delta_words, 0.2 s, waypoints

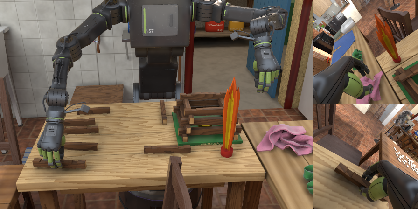R -343 704 930, -1 100 0, -9 0 -100, 15, tips 15 31 124, 24 60 125, 6 61 125, -10 40 66, -22 39 60. L 371 512 1119, 0 100 1, -7 -1 100, 30, tips 15 -24 124, 24 -69 125, 6 -70 125, -10 -40 66, -22 -40 59. Base. Camera 733, 0 46 89, 100 1 0

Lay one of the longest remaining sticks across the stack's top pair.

R right 22 up 25 away 3 ccw 4 close 14t501516495i499492498m500494497r500500497l501500497 L right 0 close 1t500499500i500500500m500500500r500500499l501500500 B500500500
